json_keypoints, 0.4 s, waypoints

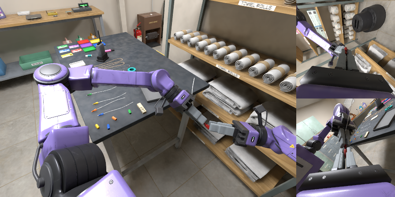R 481 140 138, -54 84 -2, 73 46 -51, 11. L 463 181 150, 21 -86 -47, 31 51 -80, 8. Camera 105 62 556, 49 55 -68, 75 -66 0
{"right": {"points": [545.9, 38.9, 140.6, 469.5, 132.7, 146.2, 492.2, 146.9, 130.4]}, "left": {"points": [437.3, 284.1, 205.5, 467.2, 188.2, 138.4, 458.7, 173.9, 160.9]}}

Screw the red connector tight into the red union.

{"right": {"points": [545.7, 38.7, 140.6, 471.8, 134.0, 144.6, 490.1, 145.5, 131.8]}, "left": {"points": [436.5, 283.4, 206.2, 472.5, 183.9, 148.6, 453.4, 178.3, 149.8]}}
